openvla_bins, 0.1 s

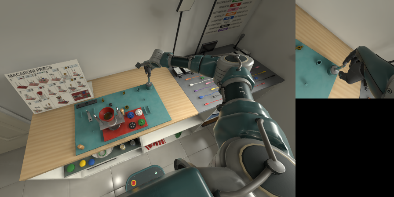R -1 -167 795, 1 57 82, -38 -76 53, 10, tips 15 28 124, 15 65 125, 6 43 74, -10 40 65, -21 39 59. Base. Camera 762, 0 -56 -83

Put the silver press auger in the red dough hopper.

130 125 136 128 128 128 37 128 128 128 128 128 128 128 128 128 128 128 128 128 128 128 128 128 128
